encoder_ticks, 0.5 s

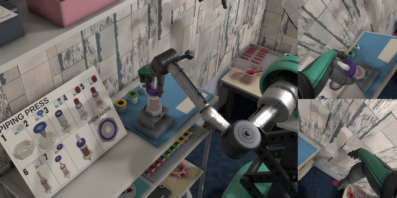R joints 120 38 -74 100 -101 98 -121, 514 -97 324, 0 0 -100, 100 0 0, 96, tips 15 -12 123, 21 106 124, 4 106 125, -13 107 122, -28 104 102. L joints 18 84 15 105 98 -78 -10, 468 403 200, 0 -1 -100, -90 44 0, 61, tips 15 -8 125, 24 -84 125, 6 -85 125, -10 -43 56, -22 -41 51. Torso joints 219. Camera -134 1256 1051, 45 -61 -66, -81 -59 -1
3412,2479,1209,3186,895,3165,677,96,15,-12,123,21,106,124,4,106,125,-13,107,122,-28,104,102,2251,3008,2218,3245,3162,1157,1935,61,15,-8,125,24,-84,125,6,-85,125,-10,-43,56,-22,-41,51,219

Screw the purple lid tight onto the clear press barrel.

3411,2479,1209,3185,894,3165,676,96,15,-12,123,21,106,124,4,106,125,-13,107,122,-28,104,102,2109,3239,2258,3390,2909,1104,2852,69,15,-5,125,24,-88,125,6,-89,125,-10,-39,64,-21,-40,58,219
